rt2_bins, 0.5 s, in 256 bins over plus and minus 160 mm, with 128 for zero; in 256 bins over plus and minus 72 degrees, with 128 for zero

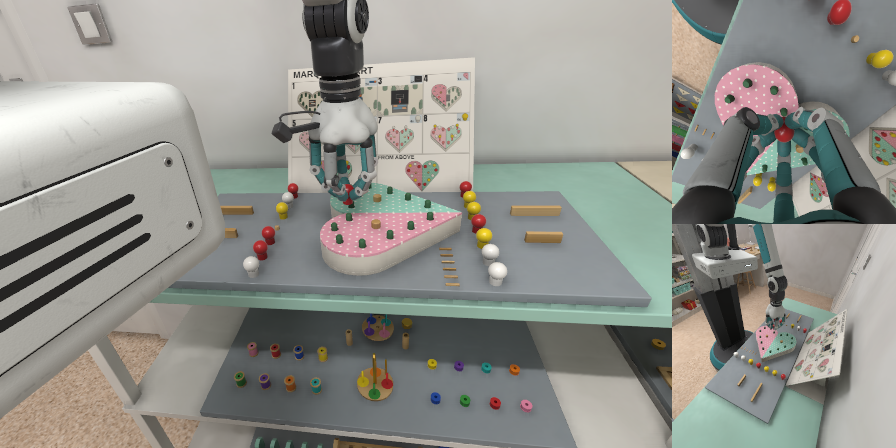R 540 16 917, 0 0 -100, 100 0 0, 17, tips 0 -15 145, 16 -5 145, 10 14 146, -10 14 146, -16 -5 145. Base. Camera 58 -228 1179, 75 42 -52, 45 -89 -8

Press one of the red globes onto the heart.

0 127 128 120 128 128 128 227 128 128 128 128 128 128 128 128 128 128 128 128 128 128 128 128 128 128
